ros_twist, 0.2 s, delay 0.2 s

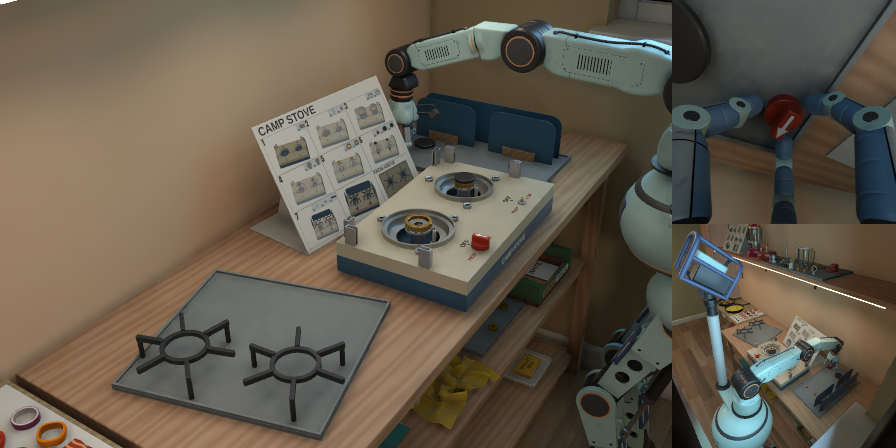R 709 -26 847, 4 4 -100, 11 99 4, 43, tips 0 -30 146, 25 15 146, -25 14 146. Base. Camera -269 1634 1714, 51 -71 -49, -82 -57 -4

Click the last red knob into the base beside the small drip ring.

twist: {linear: {x: -0.003, y: -0.005, z: -0.001}, angular: {x: 0.00, y: 0.00, z: 0.00}}
gripper: {position: 0.030}
thumb: {thumb_x: 0.000, thumb_y: 0.011, thumb_z: 0.000}
index: {index_x: -0.018, index_y: -0.010, index_z: -0.005}
middle: {middle_x: 0.018, middle_y: -0.010, middle_z: -0.005}
cmd_vel: {linear: {x: 0.000, y: 0.000}, angular: {z: 0.00}}
